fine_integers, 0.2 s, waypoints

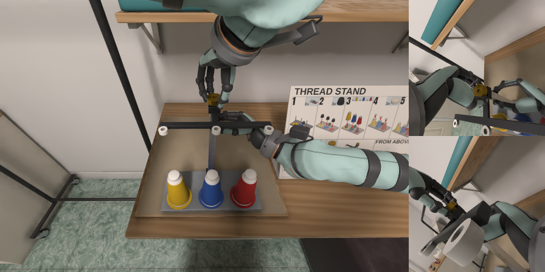R 487 -27 1033, -7 100 5, 100 7 0, 11, tips 13 26 105, 18 50 106, 4 51 106. L 484 -22 1099, 0 1 -100, -83 -56 0, 23, tips 13 -21 104, 20 -57 105, 5 -56 105. Base. Head 0 31. Camera 208 -3 1273, 71 0 -71, 0 -100 0
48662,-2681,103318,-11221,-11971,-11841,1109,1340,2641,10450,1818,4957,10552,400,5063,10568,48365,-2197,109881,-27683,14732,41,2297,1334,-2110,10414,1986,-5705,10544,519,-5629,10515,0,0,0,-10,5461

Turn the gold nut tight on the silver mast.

48693,-2601,103311,-11221,-11979,-11835,0,1522,4380,9847,1716,3792,10108,409,4750,10405,48437,-2094,109848,-23751,20675,92,783,1430,-3884,9917,1888,-4758,10276,518,-4960,10253,1,6,5,-6,5462
